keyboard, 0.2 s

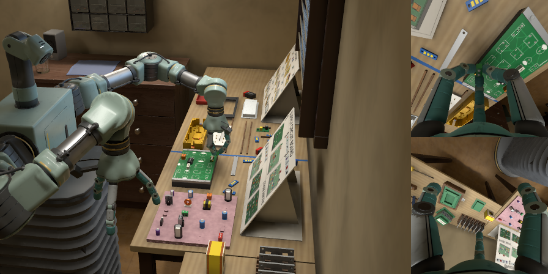R -193 666 953, 0 100 0, 14 0 99, 142, tips 0 -82 147, 71 41 147, -71 41 147. L 36 910 1667, 1 100 -3, -51 -2 -86, 13, tips 0 13 147, 13 -7 147, -13 -8 147. Base. Camera 984, 0 46 89, 100 0 0

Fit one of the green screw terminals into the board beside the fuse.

L> a3 f7 w33 e17 x13
